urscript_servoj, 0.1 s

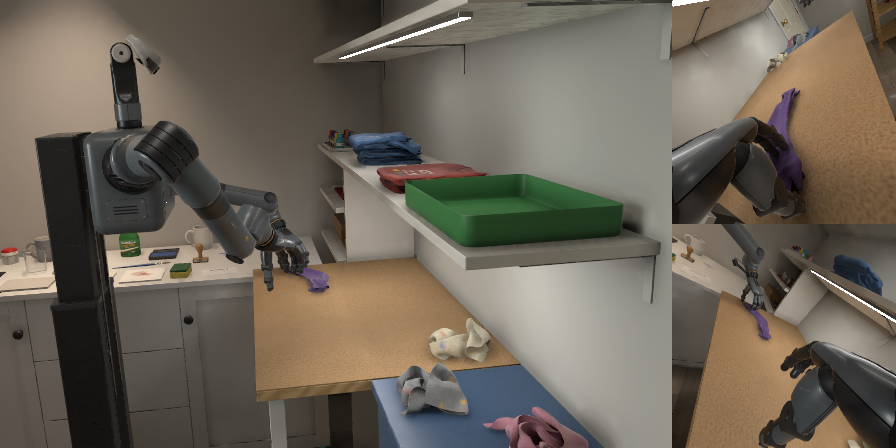R joints 78 90 -122 135 -17 -10 88, 401 -116 991, 9 14 -99, 58 80 17, 80, tips 17 -2 124, 28 95 124, 6 95 125, -17 95 121. L joints -6 65 -10 91 105 -51 -67, 462 436 854, 7 -7 -100, -62 78 -10, 64, tips 17 -7 124, 27 -87 125, 6 -87 125, -16 -87 121. Torso joints 757. Base. Camera 336 -1633 1463, 14 97 -22, 99 -15 -4
servoj([1.3590, 1.5682, -2.1207, 2.3618, -0.3002, -0.1798, 1.5394]) # right
rq_move(42) # right
set_thumb([0.017, -0.002, 0.124]) # right
set_index([0.028, 0.095, 0.124]) # right
set_middle([0.006, 0.095, 0.125]) # right
set_ring([-0.017, 0.095, 0.121]) # right
servoj([-0.1029, 1.1429, -0.1772, 1.5796, 1.8263, -0.8938, -1.1778]) # left
rq_move(86) # left
set_thumb([0.017, -0.007, 0.124]) # left
set_index([0.027, -0.087, 0.125]) # left
set_middle([0.006, -0.087, 0.125]) # left
set_ring([-0.016, -0.087, 0.121]) # left
set_torso([0.757])
set_base([0.000, 0.000, 0.0000])

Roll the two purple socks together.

rq_move(43) # right
set_index([0.028, 0.094, 0.125]) # right
set_middle([0.006, 0.095, 0.124]) # right
servoj([-0.0992, 1.1377, -0.1806, 1.5729, 1.8244, -0.8940, -1.1825]) # left
rq_move(85) # left
set_thumb([0.017, -0.006, 0.124]) # left
set_base([0.000, 0.000, 0.0002])
